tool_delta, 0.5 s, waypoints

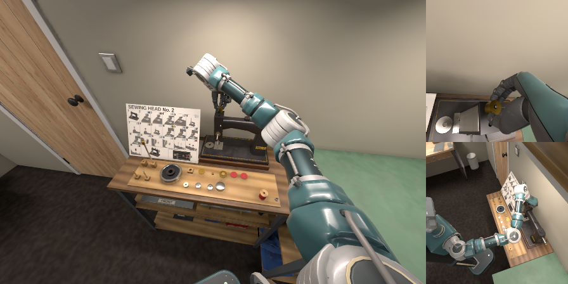R 32 352 605, 1 100 -2, 61 1 79, 19, tips 14 28 124, 24 62 125, 7 63 125, -10 43 56, -22 41 51. Base. Head -21 44. Camera 653, 0 69 72, 100 0 0

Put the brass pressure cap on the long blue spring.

R501500500499501470505t500497500i500503500m499503500r500499500l500500500 B500500500
